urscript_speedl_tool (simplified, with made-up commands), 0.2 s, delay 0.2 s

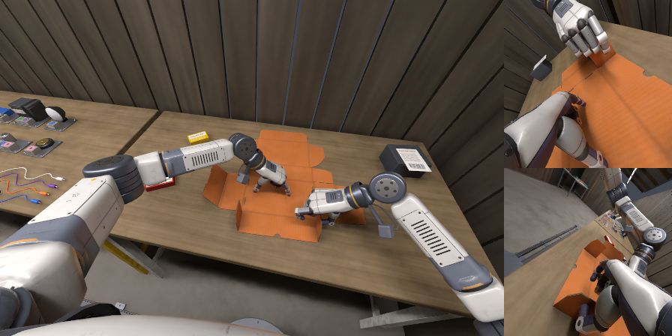R 175 539 277, -17 99 2, -98 -17 13, 30, tips 16 16 107, 16 78 107, 6 44 74, -10 40 66, -22 39 59. L 74 579 411, 1 100 1, -99 1 13, 74, tips 15 15 122, 15 -105 123, 6 -43 74, -10 -40 66, -22 -39 59. Base. Camera 592, 0 74 67, 100 0 0

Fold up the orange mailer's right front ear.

right: speedl(in_tool([0.002, 0.075, 0.151, 0.00, 0.00, 0.00]), a=5)
right: rq_move(178)
right: set_thumb([0.000, 0.000, 0.000])
right: set_index([0.000, 0.000, 0.000])
right: set_middle([0.000, 0.000, 0.000])
right: set_ring([0.000, 0.000, 0.000])
right: set_little([0.000, 0.000, 0.000])
left: speedl(in_tool([0.000, 0.000, 0.000, 0.00, 0.00, 0.00]), a=5)
left: rq_move(100)
left: set_thumb([0.000, -0.005, 0.000])
left: set_index([0.000, 0.000, 0.000])
left: set_middle([0.000, 0.000, 0.000])
left: set_ring([0.000, 0.000, 0.000])
left: set_little([0.000, 0.000, 0.000])
set_base([0.000, 0.000, 0.00])
